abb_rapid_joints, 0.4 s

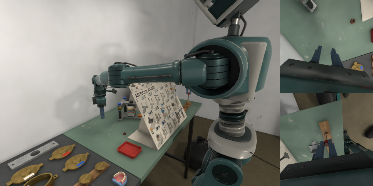R joints 106 98 -124 113 -98 73 106, 312 -465 114, 1 3 -100, -100 -1 -1, 14. L joints 84 17 -104 46 -83 75 -99, 613 180 100, -1 0 -100, -79 61 1, 32. Torso joints 489. Base. Camera -37 729 510, 54 -78 -32, -82 -57 -1
T_ROB_R: MoveAbsJ [105.8,97.5,-123.9,113.1,-97.7,73.2,106.3], vmax, fine, tool0;
T_ROB_R: g_MoveTo 14.5;
T_ROB_L: MoveAbsJ [83.6,17.0,-103.7,45.6,-83.3,74.9,-99.1], vmax, fine, tool0;
T_ROB_L: g_MoveTo 31.6;
Set_torso [488.9];
Set_base [0.0,0.0,0.0];

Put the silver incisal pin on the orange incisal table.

T_ROB_R: MoveAbsJ [107.4,99.3,-118.5,114.8,-95.8,80.1,105.8], vmax, fine, tool0;
T_ROB_R: g_MoveTo 0.0;
T_ROB_L: MoveAbsJ [83.6,16.9,-103.7,45.6,-83.3,75.0,-99.1], vmax, fine, tool0;
Set_base [0.2,-0.1,0.0];
